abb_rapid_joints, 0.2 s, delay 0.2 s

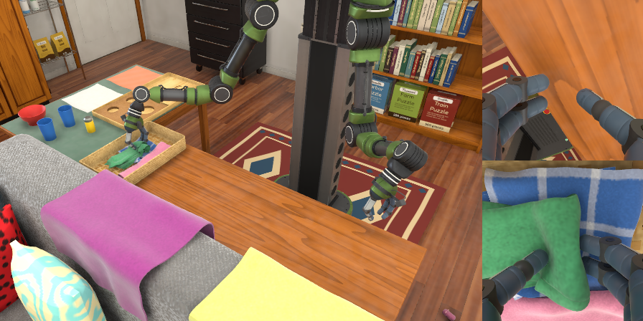R joints 44 23 76 28 -70 133, 533 -588 44, 0 0 -100, -100 0 0, 27, tips 0 -22 145, 12 22 146, -12 22 147. L joints 45 8 109 40 -103 117, 432 476 118, 0 0 -100, 85 -53 0, 26, tips 0 22 145, 12 -21 146, -12 -21 147. Torso joints 539. Base. Camera 1444 673 1065, -64 -48 -61, -59 81 -2
T_ROB_R: MoveAbsJ [43.8,23.4,75.7,28.1,-69.9,133.4], vmax, fine, tool0;
T_ROB_R: g_MoveTo 27.1;
T_ROB_R: Set_thumb [0.0,-22.0,145.4];
T_ROB_R: Set_index [11.5,22.4,146.3];
T_ROB_R: Set_middle [-11.5,22.0,146.8];
T_ROB_L: MoveAbsJ [45.3,8.3,109.5,40.4,-103.5,117.2], vmax, fine, tool0;
T_ROB_L: g_MoveTo 25.8;
T_ROB_L: Set_thumb [0.0,21.8,145.3];
T_ROB_L: Set_index [11.5,-20.9,146.4];
T_ROB_L: Set_middle [-11.5,-21.3,146.7];
Set_torso [539.4];
Set_base [0.0,0.0,0.0];

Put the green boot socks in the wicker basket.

T_ROB_R: MoveAbsJ [44.4,22.9,81.7,27.5,-75.0,135.6], vmax, fine, tool0;
T_ROB_R: g_MoveTo 27.0;
T_ROB_R: Set_thumb [0.0,-21.9,145.5];
T_ROB_R: Set_index [11.5,21.8,146.3];
T_ROB_R: Set_middle [-11.5,21.6,146.7];
T_ROB_L: g_MoveTo 26.1;
T_ROB_L: Set_index [11.5,-20.9,146.3];
T_ROB_L: Set_middle [-11.5,-22.3,146.1];
Set_base [0.0,-0.1,0.0];
